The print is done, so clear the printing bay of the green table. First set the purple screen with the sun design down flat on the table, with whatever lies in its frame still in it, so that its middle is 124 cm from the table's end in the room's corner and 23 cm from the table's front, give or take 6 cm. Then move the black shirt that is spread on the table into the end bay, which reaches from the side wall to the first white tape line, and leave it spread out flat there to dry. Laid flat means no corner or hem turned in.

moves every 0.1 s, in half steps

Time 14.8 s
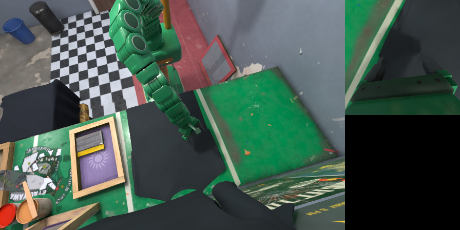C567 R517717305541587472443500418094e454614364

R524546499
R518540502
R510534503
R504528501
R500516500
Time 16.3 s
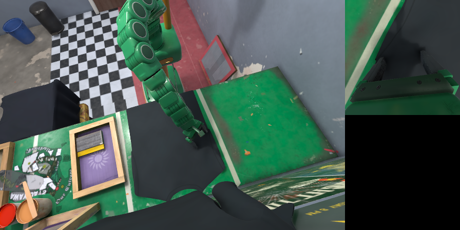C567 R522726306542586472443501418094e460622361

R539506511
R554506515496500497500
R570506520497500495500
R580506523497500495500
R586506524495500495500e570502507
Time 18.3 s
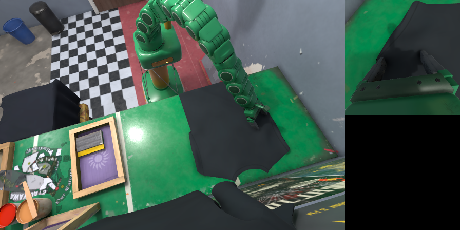C567 R609725330557573462443501418094e532625380

R592508521493500495500e600518548
R588508520494500497500
R595508525495500495500
R594508525495500495500
R569508513494500497500
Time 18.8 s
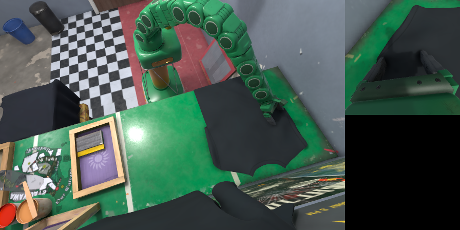C567 R632725337560568459443501418093e552630391

R549508509
R535508507496500499500
R536508503496500499500
R538508503496500499500
R542508506
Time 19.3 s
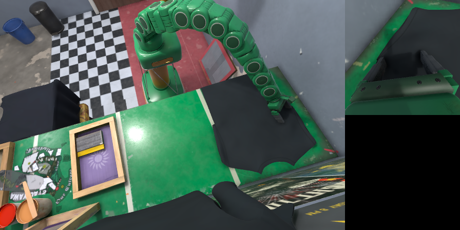C567 R643725339562566457443501418093e558636396

R539510509496500499500
R539510507
R531510506
R526510504
R510510499498500502500
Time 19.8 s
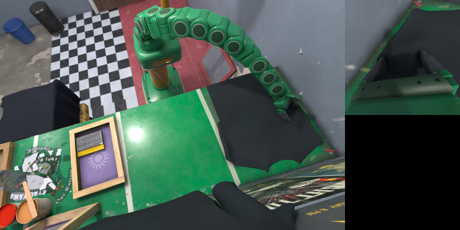C567 R650725342563565457443501418093e559643397

hold
hold
hold
hold
hold
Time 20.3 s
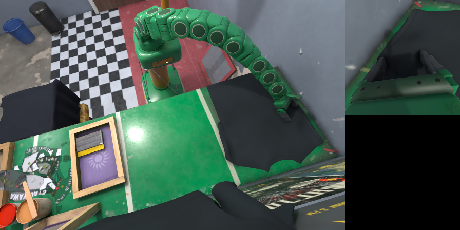C567 R651725342563564457443501418093e559643397

hold
hold
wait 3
R500492498
R500476498
R500468498
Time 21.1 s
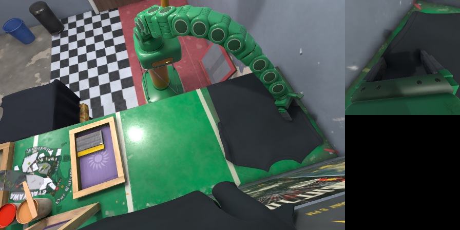C567 R651723342563565457443501418094e559641397

R496468499
R494468503
R494470503
R497472508
R480460515502500502500
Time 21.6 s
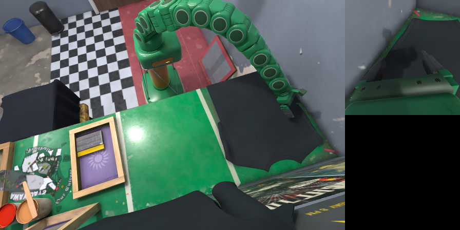C567 R649714342562565457443500418094e561631400

R458444529
R444436543503500505500
R436440542503502506500
R437444544503500506500
R440442540503500506500
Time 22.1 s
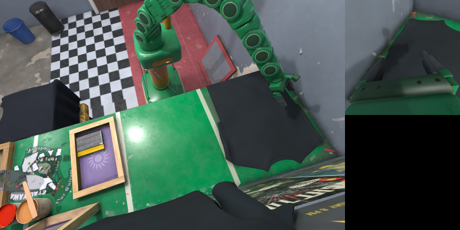C567 R633698354561568458443500418094e552609409

R448456537
R464462527503500505500
R477482517
hold
hold
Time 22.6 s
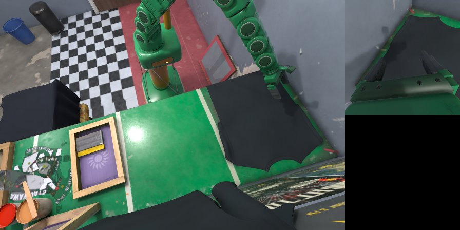C567 R626692359559570459443500418094e545599413

hold
hold
hold
hold
hold
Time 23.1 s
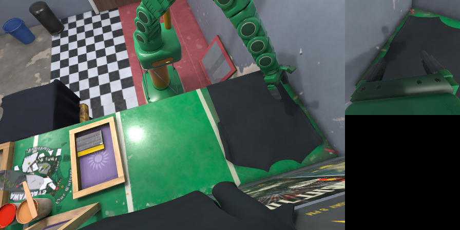C567 R626692358559570459443500418094e545599413

hold
hold
hold
hold
hold
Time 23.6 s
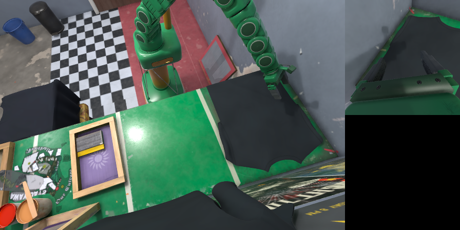C567 R626692358559570459443500418094e545599413

done
